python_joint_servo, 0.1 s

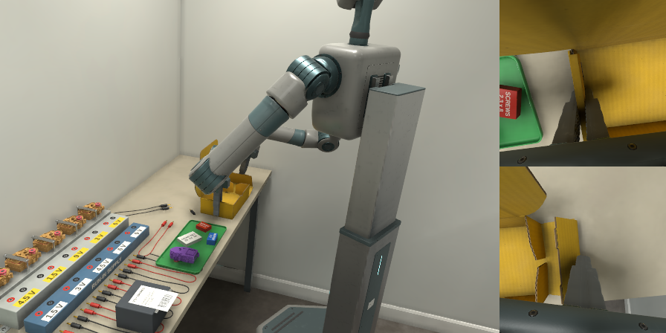R joints 29 11 -48 88 25 -89 33, 586 -42 63, 18 9 -98, 24 -97 -4, 0. L joints 24 38 -58 103 40 -85 80, 453 230 21, 0 1 -100, 45 -89 -1, 9. Torso joints 934. Base. Camera -668 1284 860, 62 -69 -38, -72 -69 7
right.servo_j([0.509, 0.199, -0.838, 1.536, 0.432, -1.548, 0.580])
right.gripper.move(0.000)
left.servo_j([0.426, 0.663, -1.012, 1.804, 0.704, -1.492, 1.391])
left.gripper.move(0.009)
torso.move(0.934)
base.move(0.000, 0.000, 0.000)

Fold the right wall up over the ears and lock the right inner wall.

right.servo_j([0.416, 0.210, -0.797, 1.682, 0.339, -1.504, 0.752])
left.servo_j([0.420, 0.658, -1.013, 1.789, 0.698, -1.478, 1.393])
left.gripper.move(0.000)
